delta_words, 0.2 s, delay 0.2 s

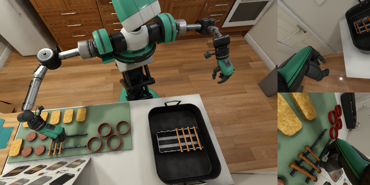R -477 783 152, -12 87 -48, 98 19 10, 6, tips 15 32 124, 15 62 126, 7 43 74, -10 40 66, -22 39 59. L 445 644 462, 0 100 0, -53 0 85, 10, tips 15 -29 124, 15 -64 125, 7 -44 74, -10 -40 66, -21 -39 59. Base. Camera 846, -2 86 51, 100 2 0

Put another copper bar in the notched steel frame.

R left 2 tipaway 0 close 1t500499500i500500500m500500500r500500500l500500500 L right 0 open 1t500500500i500501500m500500500r500500500l500500500 B500500500
